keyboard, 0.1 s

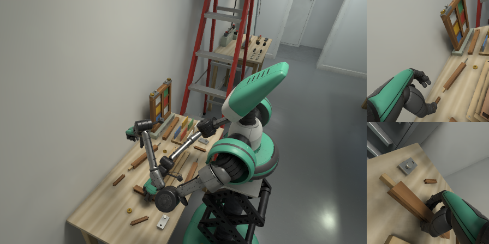R -117 1138 764, -23 96 13, -47 0 -88, 30, tips 15 24 124, 23 69 126, 6 70 125, -10 41 66, -21 40 60. L -188 858 895, 0 100 0, 58 0 -82, 47, tips 15 -16 124, 24 -77 125, 6 -78 125, -10 -40 66, -21 -39 60. Base. Camera 1158, 3 62 78, 100 -5 0

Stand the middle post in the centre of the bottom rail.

R> x8 thumb 0 1 0 index 0 -2 0 middle 0 -2 0
